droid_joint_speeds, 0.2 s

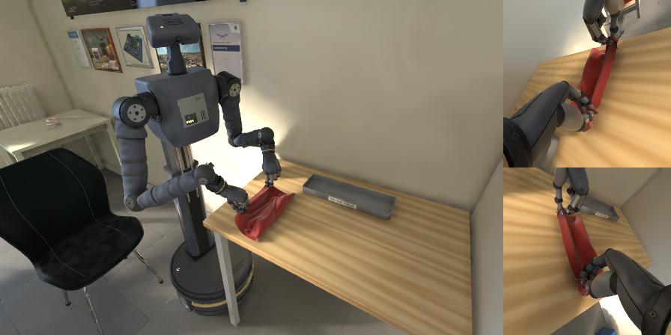R joints 7 19 -30 121 31 -80 -14, 398 -48 75, 0 0 -100, 57 82 0, 0, tips 16 44 122, 23 57 125, 6 55 124, -10 43 56, -22 42 51. L joints -15 13 -3 133 28 -82 -22, 363 168 69, 0 0 -100, -80 60 0, 0, tips 16 -43 122, 23 -56 125, 6 -55 124, -10 -43 56, -22 -42 51. Torso joints 810. Base. Camera 1004 -524 734, -63 58 -52, 70 71 -6

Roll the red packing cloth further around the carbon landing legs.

[-0.08, -0.44, 0.05, 0.04, -1.08, -0.19, 0.99, 0.99, 0.000, 0.005, -0.002, -0.001, -0.009, -0.002, -0.004, -0.007, -0.003, 0.000, 0.000, 0.000, 0.000, 0.000, 0.000, 0.12, -0.08, -0.27, 0.08, -0.94, 0.01, 1.26, 0.99, 0.000, -0.008, 0.002, 0.000, 0.000, 0.000, 0.000, 0.000, 0.000, 0.000, 0.000, 0.000, 0.000, 0.000, 0.000, -0.002, 0.000, 0.000, 0.00]
